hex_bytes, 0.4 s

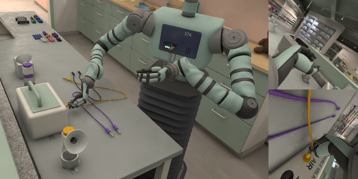R -227 660 938, -83 39 -41, 53 31 -79, 0, tips 15 40 103, 18 53 107, 4 40 99. L 64 392 785, -100 8 -2, -1 6 100, 26, tips 13 -20 104, 18 -58 105, 3 -59 105. Base. Camera 708, 6 51 86, 99 -11 0

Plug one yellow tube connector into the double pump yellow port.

7CB80E897800800800C8D7B271E7E28008008008008008007FC7F2803800800800AD58008008008008008008008008007FB8027FE
